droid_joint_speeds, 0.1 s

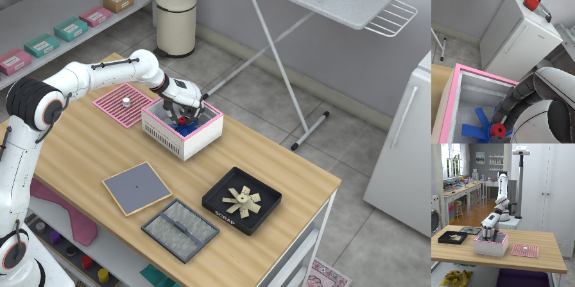R joints -17 29 87 -48 45 51, 759 140 67, 0 0 -100, 93 -38 0, 18, tips 21 47 177, 33 86 178, 8 85 177, -14 61 79, -31 59 72. Torso joints 450. Base. Camera -117 -863 1318, 50 49 -71, 73 -68 6

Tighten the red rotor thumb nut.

[-0.22, 0.42, -0.67, -0.57, 1.42, 0.78, 0.98, 0.000, 0.000, 0.000, 0.000, 0.000, 0.000, 0.000, 0.000, 0.000, 0.000, 0.000, 0.000, 0.000, 0.000, 0.000, 0.000, 0.000, 0.000, 0.00]
